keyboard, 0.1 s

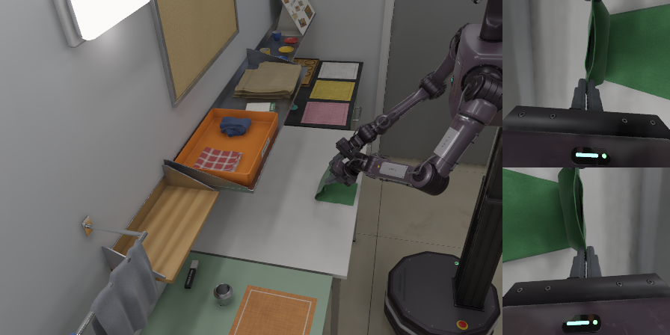R 266 1212 1625, -71 70 -1, -69 -69 20, 3. L 231 1213 1502, -59 71 39, 69 69 -21, 3. Base. Camera 1324, -5 59 80, 100 8 0

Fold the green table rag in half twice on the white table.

R> d6 f5 s2 j1 x3 L> d6 f5 s2 j1 x2
